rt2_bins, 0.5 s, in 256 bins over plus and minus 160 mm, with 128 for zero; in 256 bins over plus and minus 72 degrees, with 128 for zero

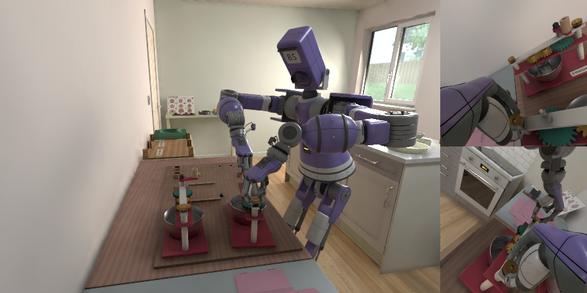R 447 88 180, 0 -1 -100, 21 98 -1, 18, tips 13 30 124, 24 63 125, 6 62 125, -10 40 59. L 532 301 179, -1 1 -100, -100 0 1, 19, tips 16 -30 124, 23 -64 125, 6 -64 125, -10 -40 59. Base. Camera 913 870 542, -40 -88 -28, -91 41 0

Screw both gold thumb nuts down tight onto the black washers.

0 128 128 128 128 128 54 247 128 128 128 128 128 128 128 128 128 128 129 126 128 129 128 128 128 53 245 128 128 128 128 128 128 128 128 128 128 127 127 128 128 128
